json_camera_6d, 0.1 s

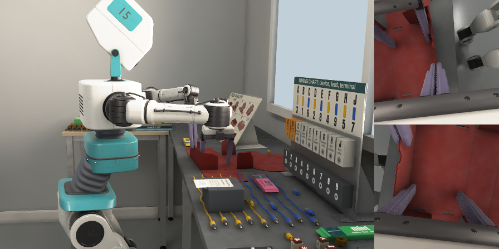R 121 162 1602, -5 92 38, 98 -2 19, 106. L 30 99 1677, 5 98 -18, -98 2 -18, 3. Base. Camera 444, 1 -99 -16
{"right": {"position": [0.121, 0.162, 1.602], "rotation": [-0.181, -0.385, 0.905, 0.982, -0.021, 0.187], "gripper": 0.106}, "left": {"position": [0.030, 0.099, 1.677], "rotation": [0.174, -0.186, -0.967, -0.983, 0.017, -0.181], "gripper": 0.003}, "base": [0.000, 0.000, 0.000]}

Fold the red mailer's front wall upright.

{"right": {"position": [0.146, 0.145, 1.599], "rotation": [-0.176, -0.344, 0.922, 0.984, -0.027, 0.177], "gripper": 0.099}, "left": {"position": [0.030, 0.101, 1.678], "rotation": [0.172, -0.185, -0.968, -0.983, 0.024, -0.180], "gripper": 0.000}, "base": [0.000, 0.000, 0.000]}
